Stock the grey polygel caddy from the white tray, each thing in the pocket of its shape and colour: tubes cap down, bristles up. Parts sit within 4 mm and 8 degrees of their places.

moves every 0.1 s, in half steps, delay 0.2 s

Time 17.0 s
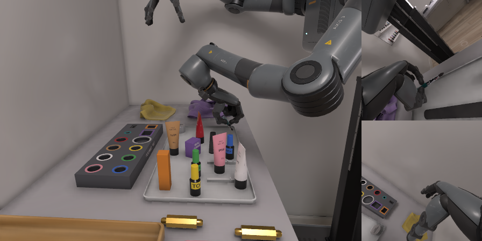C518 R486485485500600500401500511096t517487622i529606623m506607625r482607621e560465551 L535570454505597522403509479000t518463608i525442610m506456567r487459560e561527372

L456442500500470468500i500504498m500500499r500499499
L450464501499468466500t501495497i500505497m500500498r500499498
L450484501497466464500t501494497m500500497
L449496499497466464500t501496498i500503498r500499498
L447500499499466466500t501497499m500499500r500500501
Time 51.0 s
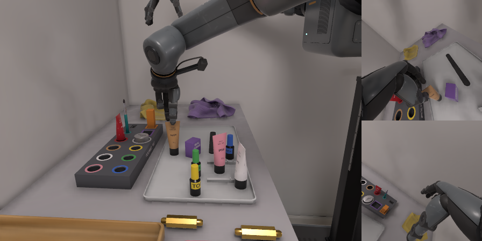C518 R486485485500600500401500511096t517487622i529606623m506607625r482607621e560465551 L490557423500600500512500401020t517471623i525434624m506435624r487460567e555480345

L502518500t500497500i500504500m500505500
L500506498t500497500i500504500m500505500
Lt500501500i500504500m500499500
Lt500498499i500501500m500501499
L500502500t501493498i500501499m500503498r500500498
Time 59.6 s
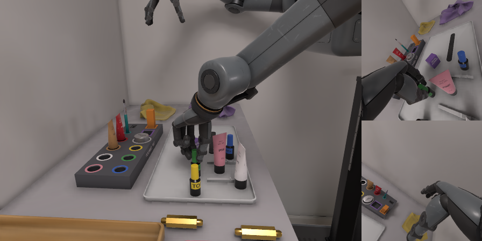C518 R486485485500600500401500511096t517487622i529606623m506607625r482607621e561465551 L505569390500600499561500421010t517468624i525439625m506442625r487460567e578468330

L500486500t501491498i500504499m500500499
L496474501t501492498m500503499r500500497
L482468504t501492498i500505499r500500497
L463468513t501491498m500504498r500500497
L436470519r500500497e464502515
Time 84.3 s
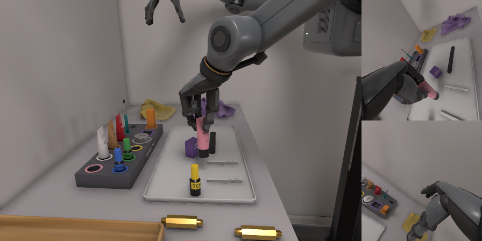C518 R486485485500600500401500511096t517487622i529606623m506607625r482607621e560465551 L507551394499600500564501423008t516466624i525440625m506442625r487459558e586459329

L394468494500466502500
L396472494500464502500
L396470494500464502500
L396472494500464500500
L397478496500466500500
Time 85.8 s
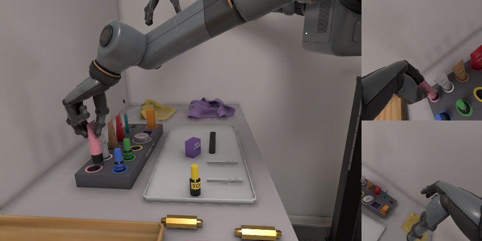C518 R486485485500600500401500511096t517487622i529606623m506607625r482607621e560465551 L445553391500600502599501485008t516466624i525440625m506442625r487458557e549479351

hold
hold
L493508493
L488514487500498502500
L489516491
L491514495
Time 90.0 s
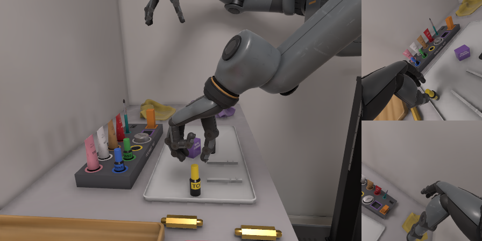C518 R486485485500600500401500511096t517487622i529606623m506607625r482607621e560465551 L504560371500600500592500462028t517476624i526431624m506430625r487460566e591459328

L500520498498500500500t500496500i500502500m500504500
L502532498t500494500i500504500m500506500
L500536498t500494500m500506500
L500532500t500495500i500504500m500506500
L500524500t500496500i500504500m500506500
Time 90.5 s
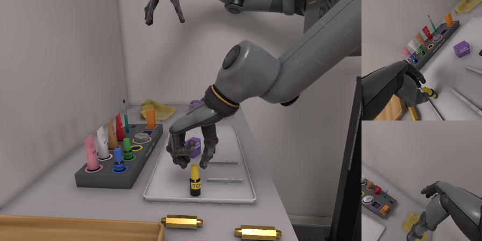C518 R486485485500600500401500511096t517487622i529606623m506607625r482607621e560465551 L504565371500600499592500462021t517472624i525434624m506435625r487460566e589462328

L500514500t500496500i500504500m500506499
Lt500495500i500504500m500506499
Lt500497500i500504500m500506500
Lt500499500i500501500m500501500
Lt500494498i500502499m500501499
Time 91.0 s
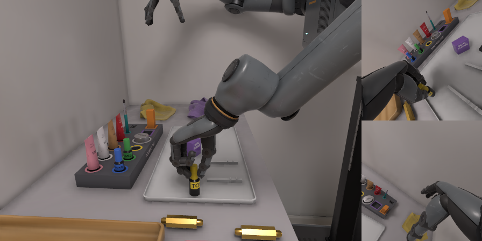C518 R486485485500600500401500511096t517487622i529606623m506607625r482607621e560465551 L504569371500600499592500462010t517467624i525438625m506443625r487460566e588466327

Lt501488496i500504498m500503497r500500497
L500498500t501485495i500506498m500505497
L500486500t502488496i499507498r500500497
L499472504t502488496i499508498m500505498r500500497
L487468520r500500497
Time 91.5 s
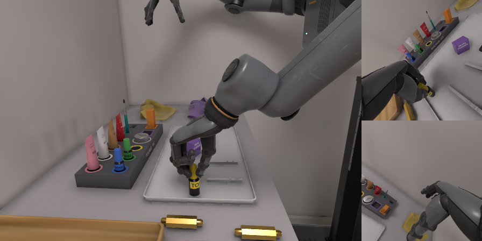C518 R486485485500600500401500511096t517487622i529606623m506607625r482607621e560465551 L504569371500600499592500462007t517464623i525438625m506444624r487460564e588466327

L471470538r500500497
L452474561e459516510
L438476577r500499497e440522516
L433480586e429528524
L433482586e429532528
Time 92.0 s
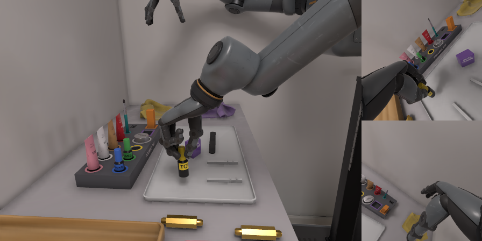C518 R486485485500600500401500511096t517487622i529606623m506607625r482607621e560465551 L496561381500600499592500462006t517464623i525438625m506444624r487460560e584465329

L433482586500500500500r500499498e430536532
L433482586e427532540
L435486583e428530548
L438488579
L445492568
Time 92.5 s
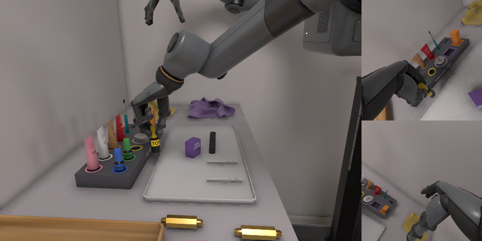C518 R486485485500600500401500511096t517487622i529606623m506607625r482607621e560465551 L478557404501600499592499462006t517464623i525438625m506444624r487458556e564473337

L455500556500500500500
L475510536
L490518513
L498514500
L500504500
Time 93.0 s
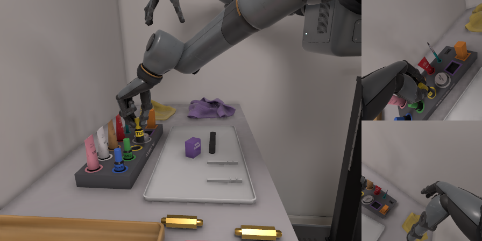C518 R486485485500600500401500511096t517487622i529606623m506607625r482607621e560465551 L467558419501600499592499462006t517464623i525438625m506444624r487458556e551480349

hold
hold
L494508497504500503500
L487514494509500507500
L487516494
L489514495
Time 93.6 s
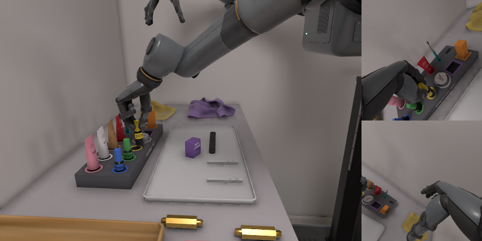C518 R486485485500600500401500511096t517487622i529606623m506607625r482607621e560465551 L466559419500600501592500462006t517464623i525438625m506444624r487458556e551482350

L494518499
L500520502
L502514502
Lt501489497i499509497r500499500
hold
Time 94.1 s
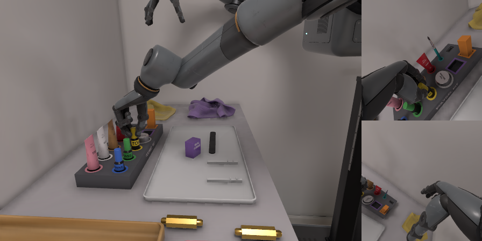C518 R486485485500600500401500511096t517487622i529606623m506607625r482607621e560465551 L464564418498600503592503462006t517464623i525438625m506444624r487458556e551485350

hold
L500504500t501491498i499507498m500503499
L500506498t500497499i500502499m500501499
Lt500501500i500499500m500499500
L500498500i500498500m500499500
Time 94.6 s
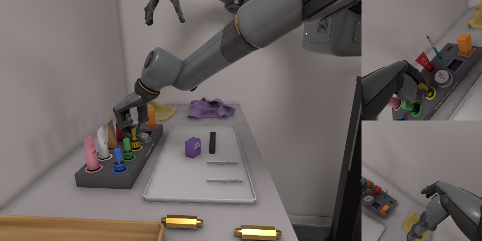C518 R486485485500600500401500511096t517487622i529606623m506607625r482607621e560465551 L464565418498600503592503462007t517465624i525439625m506444624r486457556e551486351

L502486500t500502500i500498500m500498500
L502470500t500502500i500498500m500497500
L504462499500502500500t500506500i500495500m500492500r500501502
L514466502500504500500t500502500i500499500m500496500r500501505
L537476503500506500500t500507500i501495500m500492501r500503507e515474480
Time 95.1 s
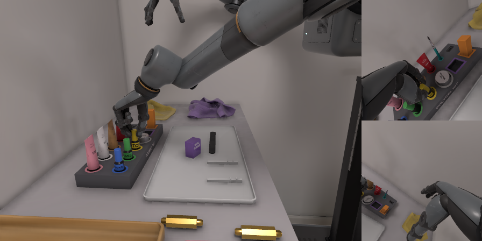C518 R486485485500600500401500511096t517487622i529606623m506607625r482607621e560465551 L464563417498600503592504462012t516467624i525436625m506442624r486457556e551484350

L561490504498512498500t500510500i501491500m500489501r500502507
L583502503498516498500t500511500m500489500r500501505
L597510503498518498500i500495500r500500503
L602512505498518498500m500497500
L600514507498518498500r500500501
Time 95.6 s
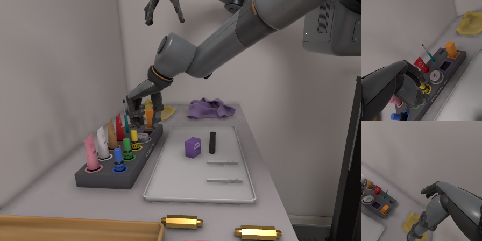C518 R486485485500600500401500511096t517487622i529606623m506607625r482607621e560465551 L476558418498600502589503454035t516478624i526426625m506428625r487460565e556479344

L592518506498518498500
L579522505497516496500
L553524503498510498500
L529522502500506498500
L512516500
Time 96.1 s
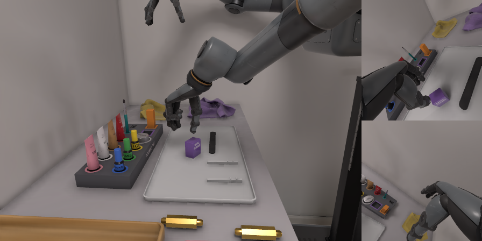C518 R486485485500600500401500511096t517487622i529606623m506607625r482607621e560465551 L501562419499600500580501440040t516482624i526425625m506425625r487460567e567478336

hold
hold
hold
L500514500t500494500i499506500m500506500
L498532500498500502500e493514505
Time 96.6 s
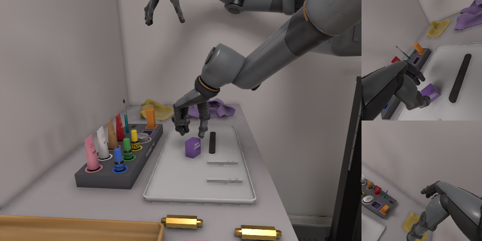C518 R486485485500600500401500511096t517487622i529606623m506607625r482607621e560465551 L505565420500600500579500438040t516482624i526425625m506425625r487460567e568479335

L498540500t500494500i499506500m500506500e491520507
L498534498t500495500i499506500m500506500e497522504
L502522500t500495500i499506500m500506500
L500506500t501500500i500501500m500506500
Lt501496499i500502499m500501499
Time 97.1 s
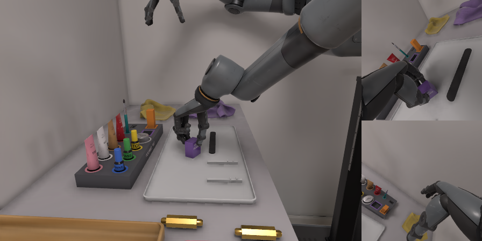C518 R486485485500600500401500511096t517487622i529606623m506607625r482607621e560466551 L504573419499600499579500438027t516475624i525432625m506432625r487460567e566484336

Lt501491498i500504499m500502498r500500498
Lt501487497i500506499m500504498r500500497
Lm500505498
L500498500t501488497i499507498m500506498r500500497
L500488500r500500497
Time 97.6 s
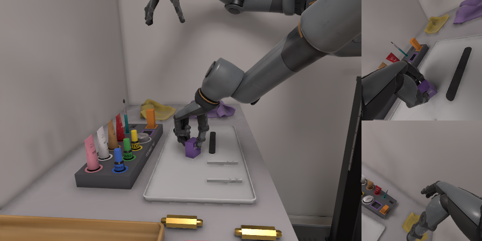C518 R486485485500600500401500511096t517487622i529606623m506607625r482607621e560466551 L504573420499600499579500438024t517474624i525433625m506434625r487460565e566484337

L496474503
L482468515500494500500r500500497
L464468531500486500500
L442470548500478498500
L425470560500472500500r500499498
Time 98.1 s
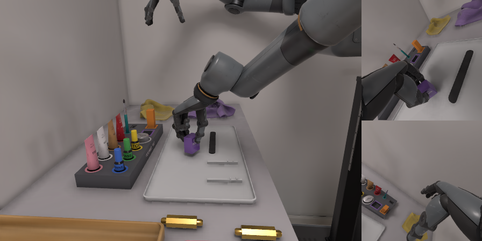C518 R486485485500600500401500511096t517487622i529606623m506607625r482607621e560466551 L503569421499600499580500440023t516474623i525434625m506434625r487460561e566482337

L418474566500468500500
L418478567500468500500e435524573
L420480565500468500500r500499499e438518579
L422482563500470502500
L433490555500474502500
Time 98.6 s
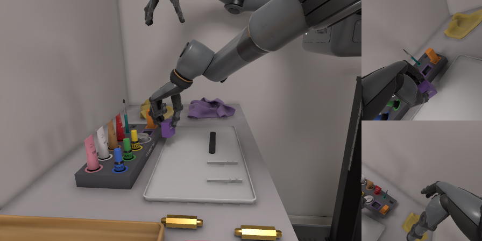C518 R486485485500600500401500511096t517487622i529606623m506607625r482607621e560465551 L484562436501600499592499462023t516474623i525434625m506434625r487459558e551488351

L445498544500478502500
L467510525500486502500
L485516512
L496514503
hold
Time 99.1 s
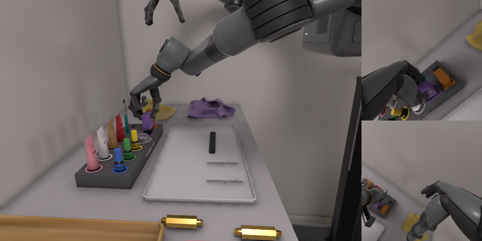C518 R486485485500600500401500511096t517487622i529606623m506607625r482607621e560465551 L468561449501600500599499483023t516474623i525434625m506434625r487458557e540493369

hold
hold
L502506498
L502512498
L497516496
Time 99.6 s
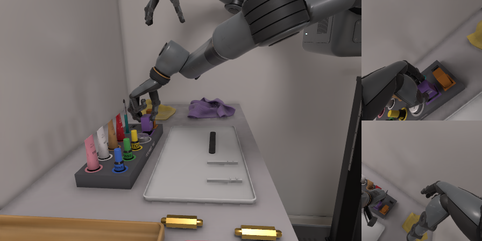C518 R486485485500600500401500511096t517487622i529606623m506607625r482607621e560465551 L468563449500600500599500483023t516474623i525434625m506434625r487458557e540494370

L496516497
L498522498
L500524500
L500516500
hold
